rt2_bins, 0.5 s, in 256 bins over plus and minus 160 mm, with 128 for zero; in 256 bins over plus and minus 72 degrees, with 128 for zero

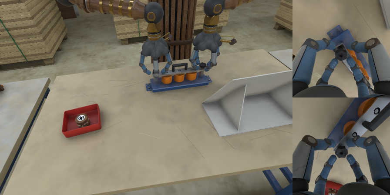R 566 -145 105, 0 0 -100, 100 1 0, 51, tips 0 -36 178, 35 -2 178, 2 35 178, -35 1 178. L 534 104 104, 0 0 -100, 94 34 0, 50, tips 0 35 178, 35 1 178, -7 -35 177, -35 2 177. Base. Camera 1288 -147 612, -72 -6 -69, -1 100 -8

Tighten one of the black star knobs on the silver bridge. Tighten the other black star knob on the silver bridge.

0 128 128 129 128 128 128 177 128 128 128 129 129 129 128 128 128 128 128 128 128 128 129 128 128 128 177 128 129 128 128 127 128 129 128 129 127 127 129 128 128 128
